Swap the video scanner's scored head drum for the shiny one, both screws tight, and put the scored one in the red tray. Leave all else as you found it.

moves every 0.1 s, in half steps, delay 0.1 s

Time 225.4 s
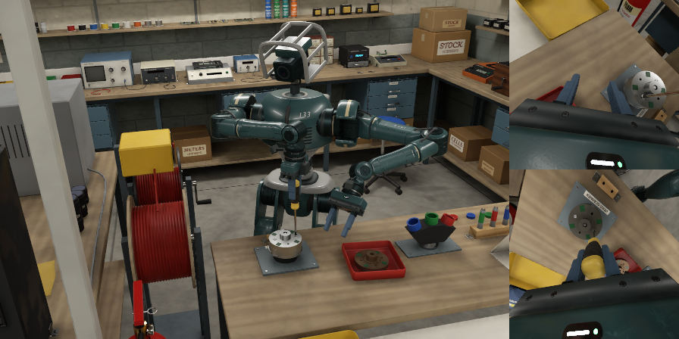C525 R528684591500600499557500582029e470638638 L558706569456570444422500562052e650655629

R503506501502618499500
R503506501502618499500
R503506501502620499500
R504506500502620499500
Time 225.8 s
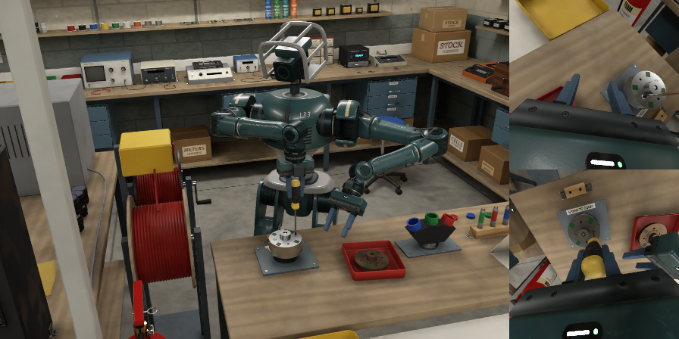C525 R529684592500600499600500510029e470636638 L558706569456570444422500562052e650655629

R504506499502618499500
R504506499502618499500
R504506499502620499500
R504506499502620499500
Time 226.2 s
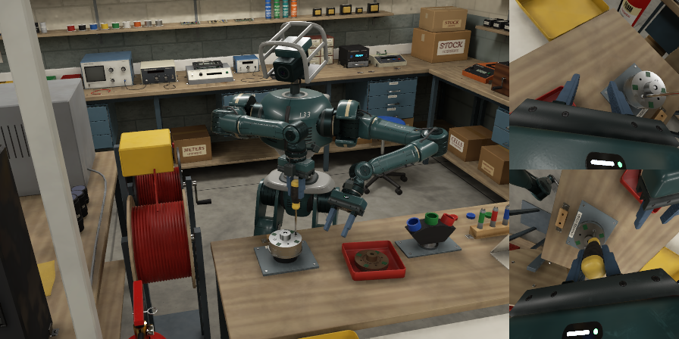C525 R529684591500600500572500431029e471634638 L558706569456570444422500562052e650655629

R502506499502618499500
R501506497502618499500
R501506497502612499500
R502506499500572500500
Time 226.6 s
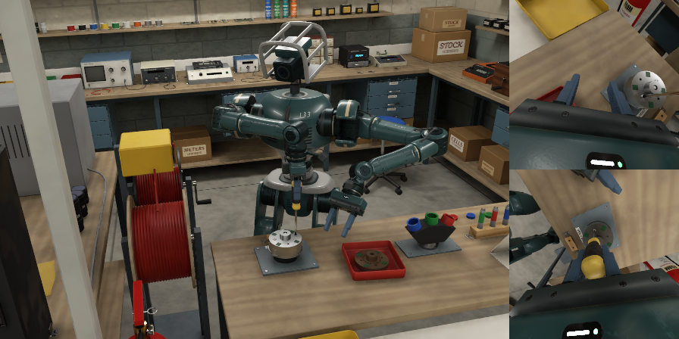C525 R530684591500600500496500400029e472632639 L558706569456570444422500562052e650655629

R502506499500528500500
hold
R500506500
hold
